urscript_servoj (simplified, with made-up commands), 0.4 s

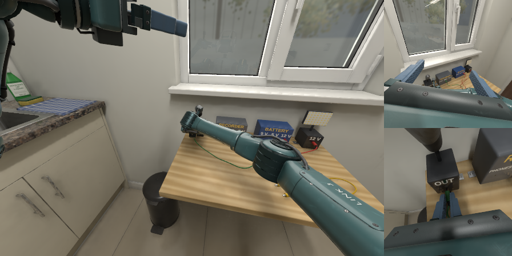R joints 80 -1 -81 46 -145 68 68, 724 -37 48, 70 -16 -69, -23 -97 0, 10. L joints 91 36 -36 117 -112 69 25, 445 54 469, 70 -71 -11, -72 -68 -18, 110. Torso joints 253. Base. Camera 118 -2 426, 87 -2 -50, -2 -100 0
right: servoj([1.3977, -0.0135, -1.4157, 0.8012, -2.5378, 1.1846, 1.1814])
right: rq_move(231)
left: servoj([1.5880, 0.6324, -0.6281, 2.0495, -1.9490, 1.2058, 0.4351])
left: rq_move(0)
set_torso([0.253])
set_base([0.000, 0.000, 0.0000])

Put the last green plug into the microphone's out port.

right: servoj([1.4016, -0.0465, -1.4113, 0.6948, -2.5344, 1.1158, 1.1389])
right: rq_move(255)
left: servoj([1.5846, 0.6311, -0.6304, 2.0440, -1.9496, 1.2022, 0.4304])
